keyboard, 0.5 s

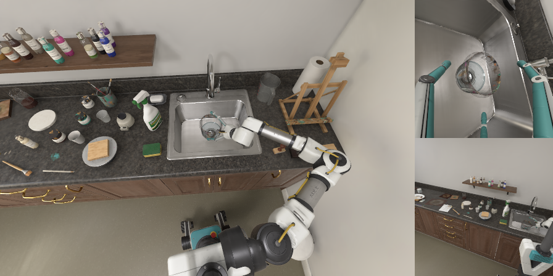R 55 887 571, -40 66 64, 56 -37 74, 175, tips 0 -96 200, 84 49 200, -83 48 200. Base. Camera 1776, 0 88 48, 100 0 0

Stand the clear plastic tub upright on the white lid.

> a27 f54 w42
